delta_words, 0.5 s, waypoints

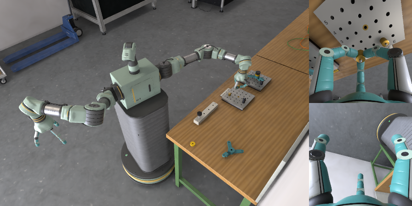R -620 913 677, 0 100 0, 84 0 54, 142, tips 0 -82 147, 71 41 147, -71 41 147. L 549 1185 1258, -1 100 0, -71 -1 -70, 15, tips 0 16 131, 13 -7 131, -13 -7 131. Base. Camera 1264, -6 72 69, 100 8 0

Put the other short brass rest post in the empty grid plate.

R right 0 L right 22 down 28 away 15 ccw 3 tipright 1 close 15t500494496i491505494m509505494 B500500500
